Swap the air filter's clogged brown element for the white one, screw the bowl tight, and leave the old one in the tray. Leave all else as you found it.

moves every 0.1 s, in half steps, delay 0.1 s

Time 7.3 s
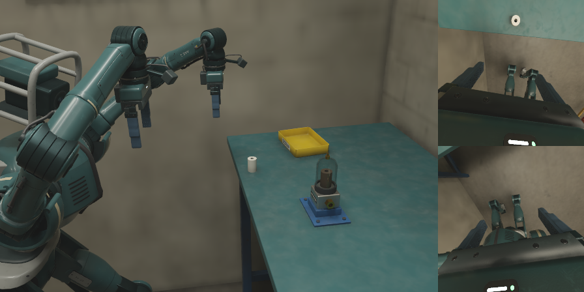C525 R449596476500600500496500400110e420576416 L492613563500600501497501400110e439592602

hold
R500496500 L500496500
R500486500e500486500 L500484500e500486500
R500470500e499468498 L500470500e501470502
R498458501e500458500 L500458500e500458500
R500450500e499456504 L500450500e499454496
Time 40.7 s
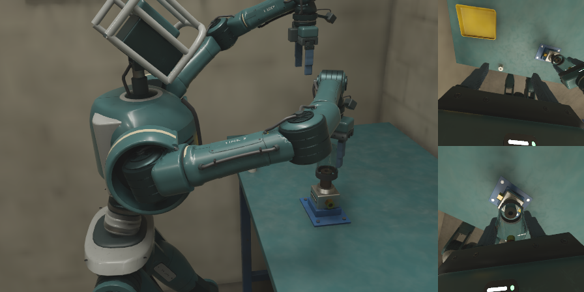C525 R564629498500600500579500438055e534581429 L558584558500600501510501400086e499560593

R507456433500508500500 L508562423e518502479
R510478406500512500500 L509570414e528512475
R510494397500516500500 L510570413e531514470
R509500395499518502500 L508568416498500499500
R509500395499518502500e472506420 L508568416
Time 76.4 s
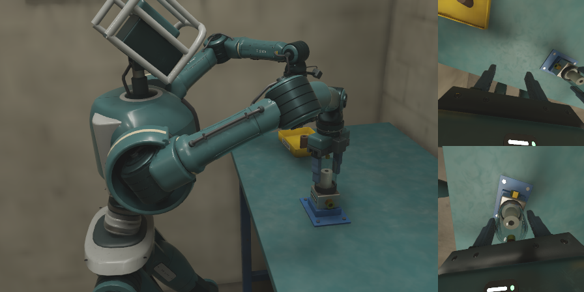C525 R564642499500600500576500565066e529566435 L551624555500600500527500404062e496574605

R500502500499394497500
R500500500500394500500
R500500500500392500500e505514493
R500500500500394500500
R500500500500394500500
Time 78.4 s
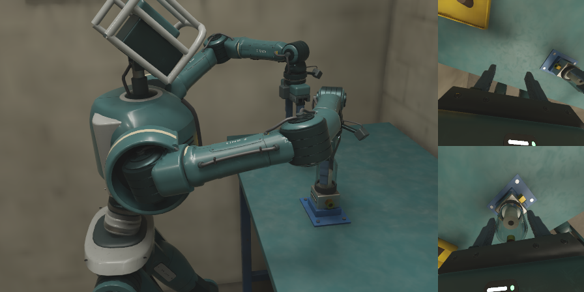C525 R564642499500600500459500409066e535582429 L551624555500600500527500404062e496574605

R500500500500500500460
R500500500500500500460
R500500500500500500460
R500500500500500500460
R500500500500500500490
R500500500500500500490
R500500500500524500490
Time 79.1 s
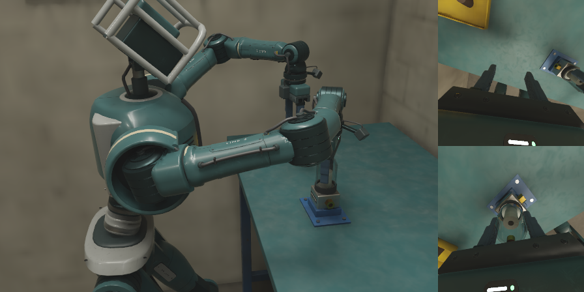C525 R564642499500600500460500409053e535582429 L551624555500600500527500404062e496574605

R500500500500566500500
R500500500500594500500
R500500500500604500500
R502500501500606500500e496484505
R502500501500608500500
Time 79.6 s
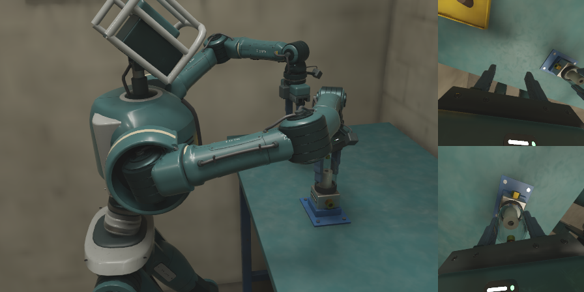C525 R564642499500600500420500440053e534580430 L551624555500600500527500404062e496574605

R502500501500606500500
R502500501502606501500
R502500501502606501500
R502500501503606499500e494480504
R502500501501606498500
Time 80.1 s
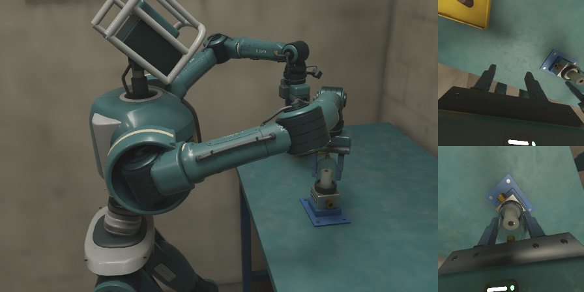C525 R564642499500600499410500545053e533577431 L551624555500600500527500404062e496574605

R502500501501604498500
R502500501501606498500
R502500501501606498500
R502500501501606498500
R502500501501604498500e492476509
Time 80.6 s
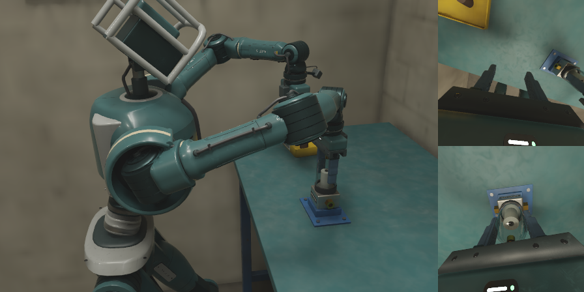C525 R564642499499600500489500599053e532572432 L551624555500600500527500404062e496574605

R502500501501606498500
R502500501501606498500
R502500501501606498500
R502500501501606498500
R502500501501596498500
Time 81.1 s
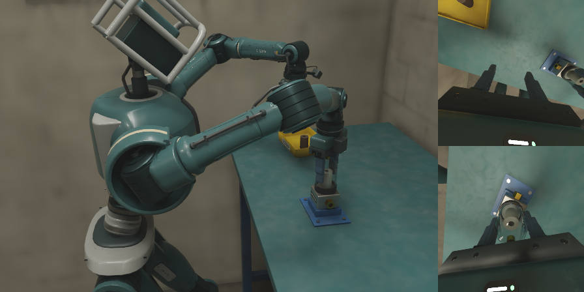C525 R564642499499600500577501564053e530567435 L551624555500600500527500404062e496574605

R503500499501574498500
R503500499499556497500
R502500501499544497500
R500500500499528497500e492486509
R500500500500516500500
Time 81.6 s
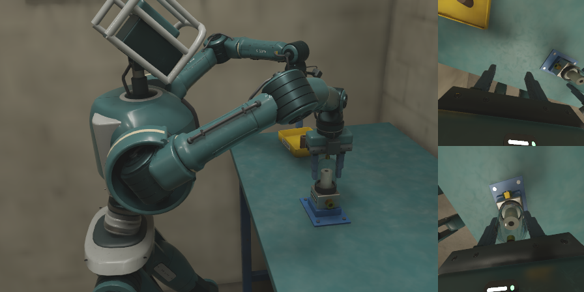C525 R564642499500600500600500505054e528563437 L551624555500600500527500404062e496574605

hold
hold
R501500498500512500526
hold
hold
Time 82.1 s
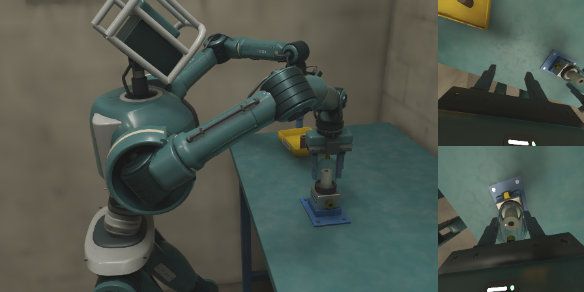C525 R564642499500600500600500502053e527562438 L551624555500600500527500404062e496574605

hold
R499500502
hold
R500494500
R500468500
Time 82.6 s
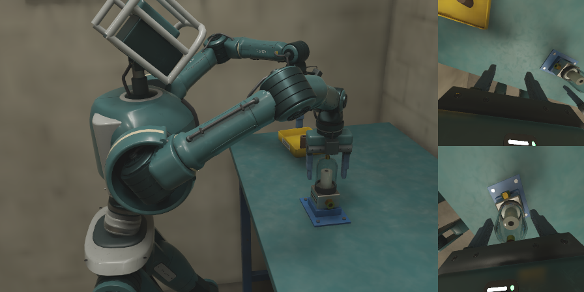C525 R564642499500600500600500498079e527562438 L551624555500600500527500404062e496574605

R500438500
R500414500
R498404495
R487414470
R477430442
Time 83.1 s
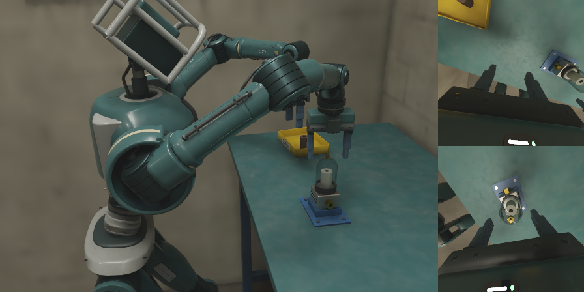C525 R564625498500600500600500497079e523555436 L551624555500600500527500404062e496574605

R471452426
R472468424500498500500
R477478438
R482484455
R491492476
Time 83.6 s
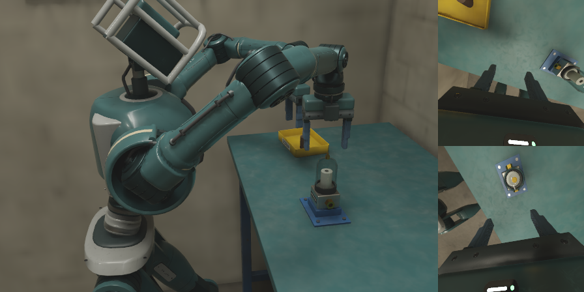C525 R557612481500600500600500498079e515548419 L551624555500600500527500404062e496574605

R497498492
hold
hold
hold
hold
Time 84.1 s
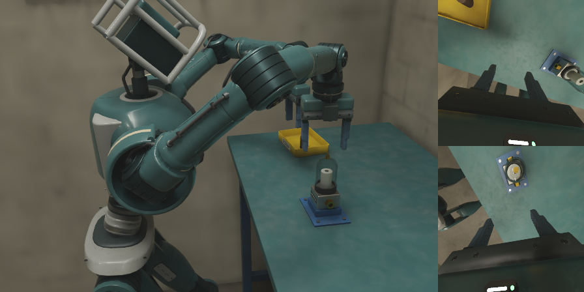C525 R556611478500600500600500498079e514548416 L551624555500600500527500404062e496574605

hold
hold
hold
hold
hold
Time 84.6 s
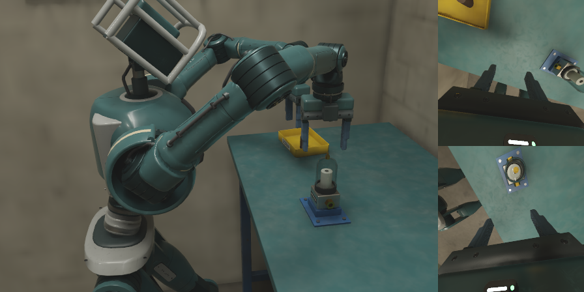C525 R556611478500600500600500498079e514548416 L551624555500600500527500404062e496574605

done
